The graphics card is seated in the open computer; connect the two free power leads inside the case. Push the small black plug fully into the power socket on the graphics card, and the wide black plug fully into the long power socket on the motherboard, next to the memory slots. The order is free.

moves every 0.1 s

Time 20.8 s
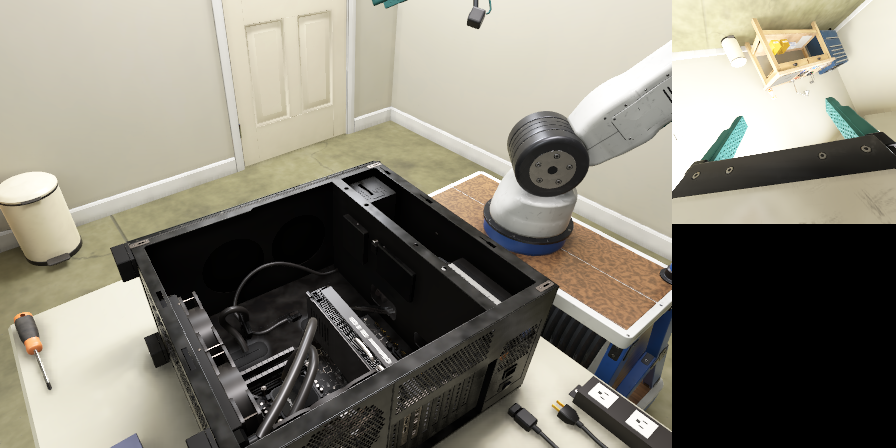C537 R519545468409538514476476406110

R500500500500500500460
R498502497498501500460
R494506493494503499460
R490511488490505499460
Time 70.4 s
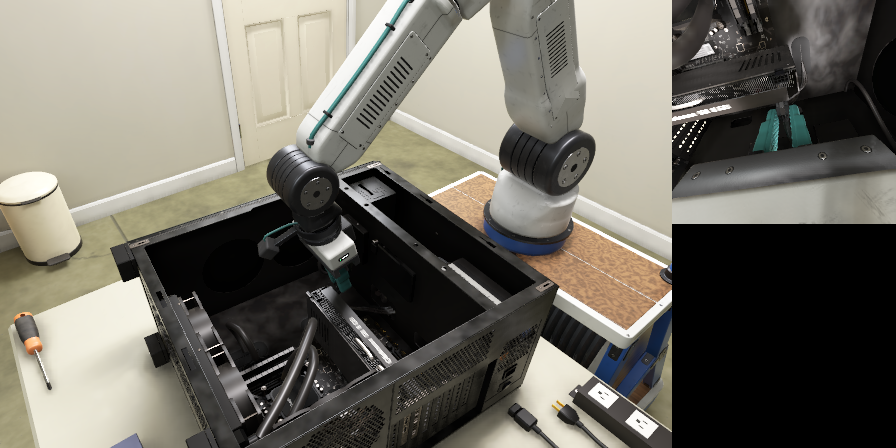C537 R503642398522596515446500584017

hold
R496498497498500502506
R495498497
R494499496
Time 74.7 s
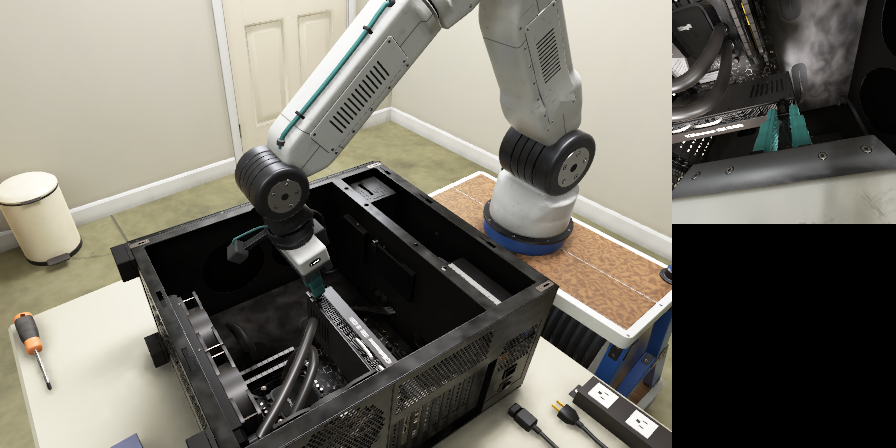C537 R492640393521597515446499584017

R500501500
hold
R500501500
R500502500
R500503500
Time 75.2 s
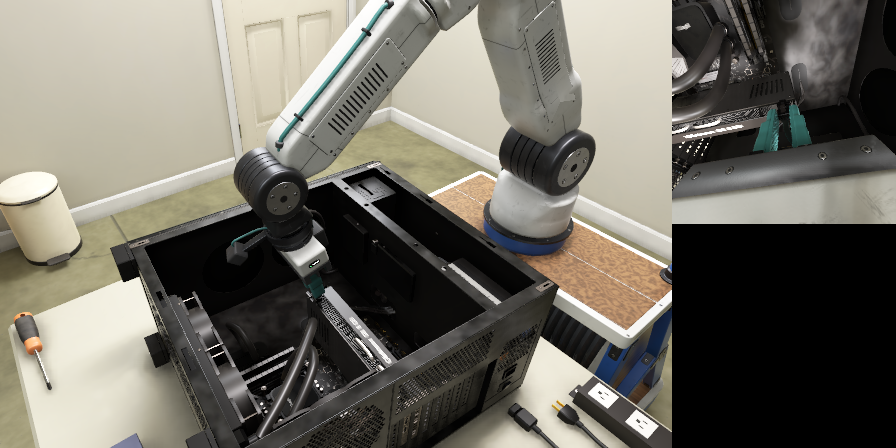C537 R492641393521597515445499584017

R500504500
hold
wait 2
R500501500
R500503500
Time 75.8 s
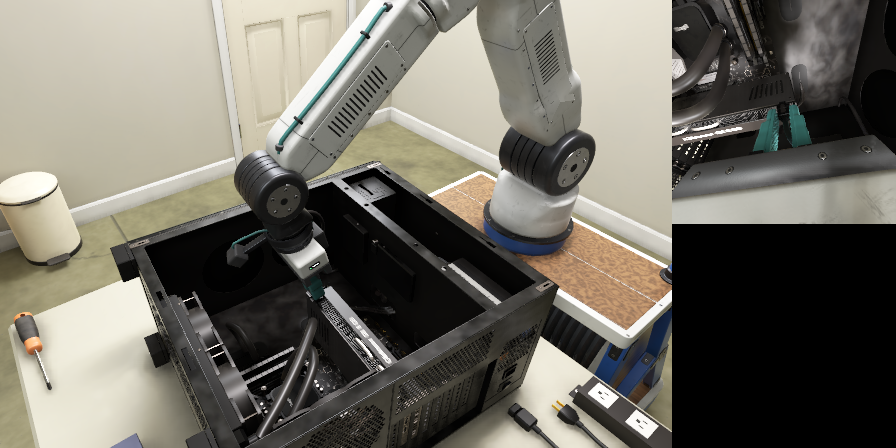C537 R492641393521597515445499584017

R500504500
R500505500
R500506500
R500506500
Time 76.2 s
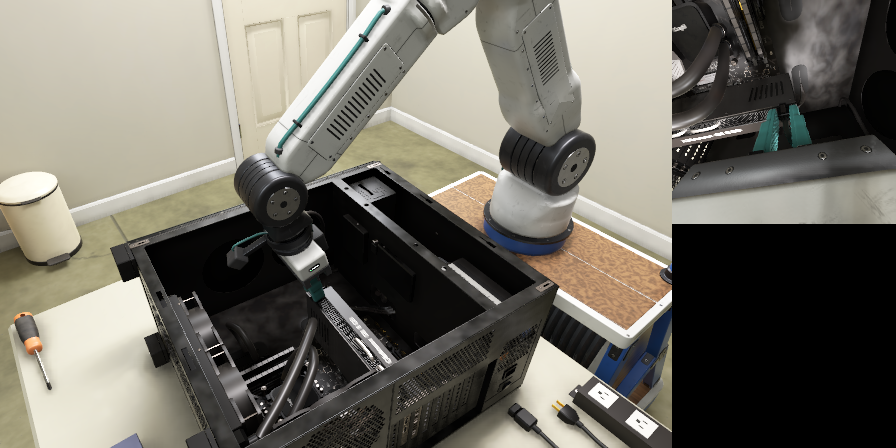C537 R492642393521597515446499584017

hold
hold
R500505500
R500503500
R500500500
R500498500
R500497500
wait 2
R500499500500500500519
hold
R499497499
R497492498
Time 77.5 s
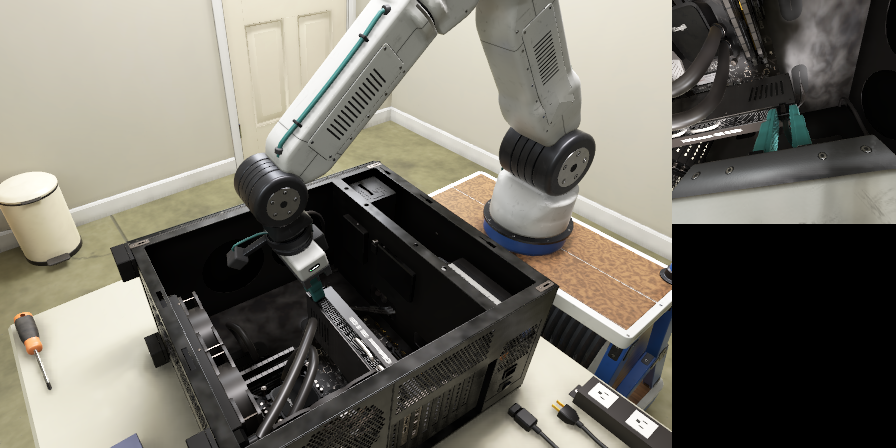C537 R492642393522596515446499584017

R492480495
R487467492
R485457490498500503500
R488461491497500504500
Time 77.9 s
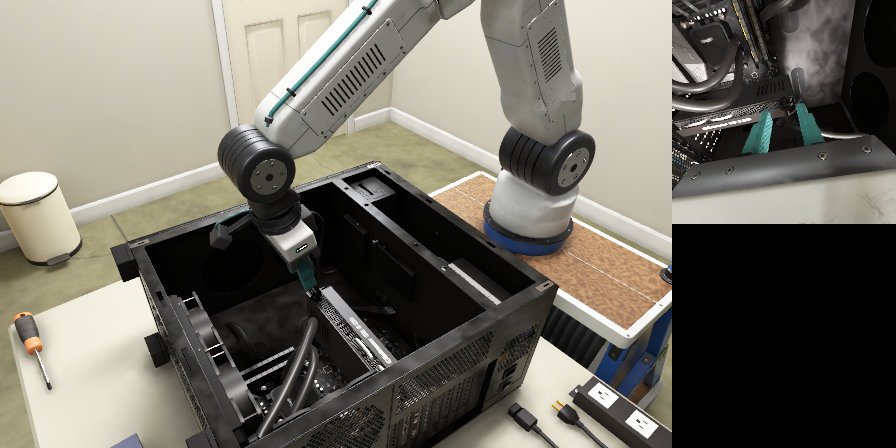C537 R487629390519597514446499584036

R490466493495500508500
R491473495493500511500
R493477496491500514500
R493479496490499516500
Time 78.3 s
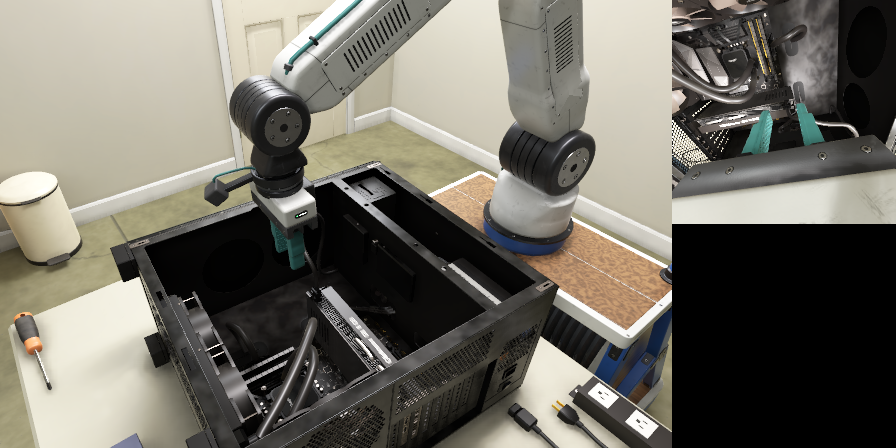C537 R483617388501600502446499584036

R494478496490499516500
R495479496490500515500
R495479497491500515500
R495481497492500514500
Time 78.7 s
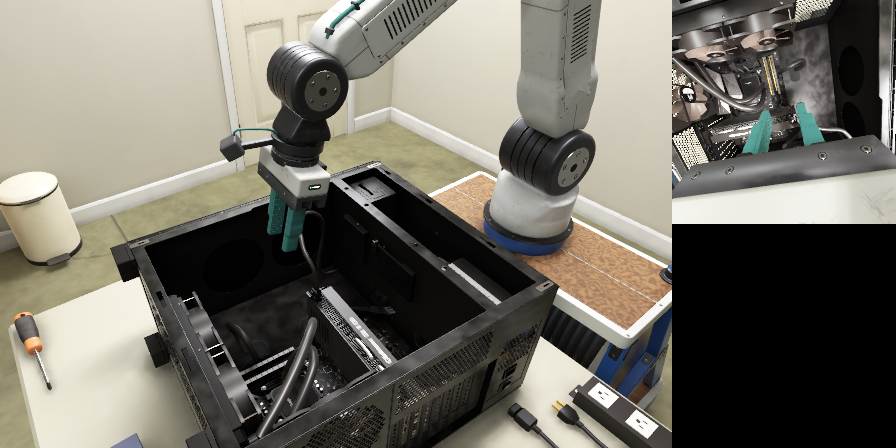C537 R481608386478597488445498584036

R496486497494500510500
R497491498496500506500
R499496499498500503500
hold
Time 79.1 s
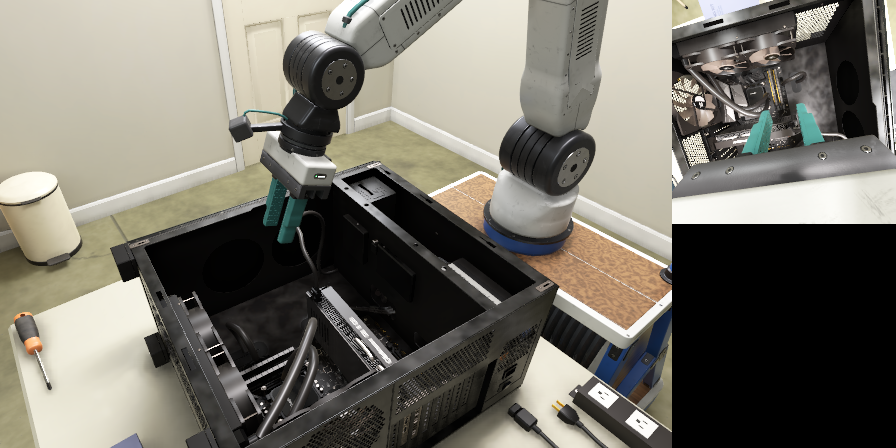C537 R480605385470594483446497584036

R500500500
hold
hold
hold
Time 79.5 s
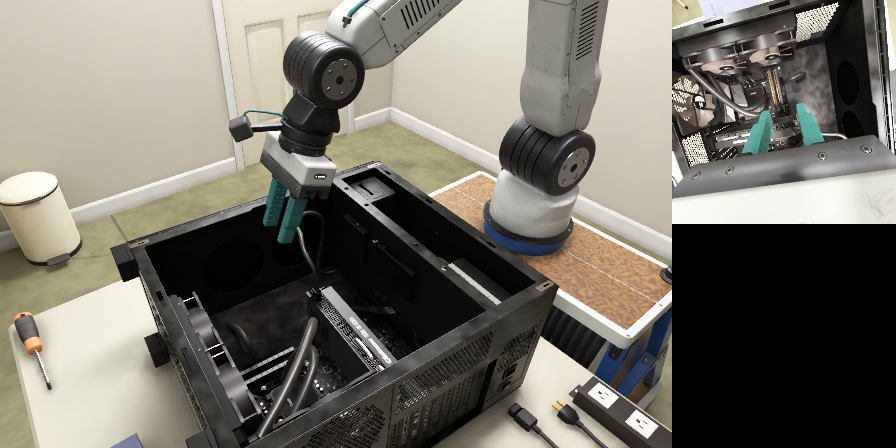C537 R480605385470594483446497584036

hold
hold
hold
hold
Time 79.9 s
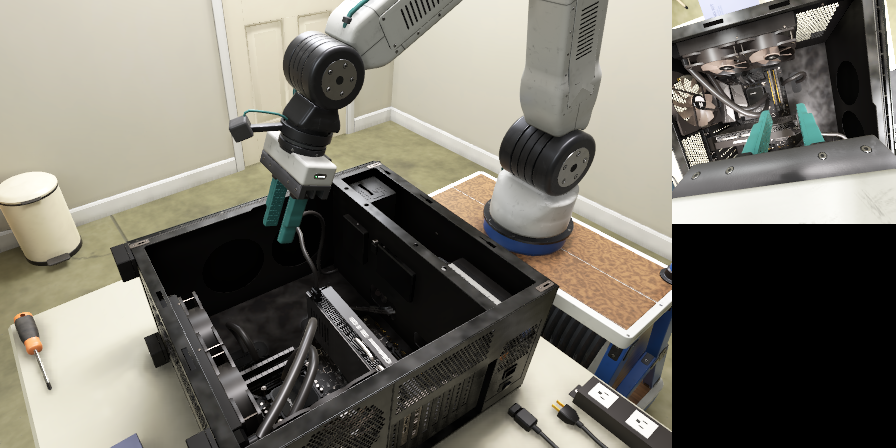C537 R480605385470594483446497584036

done
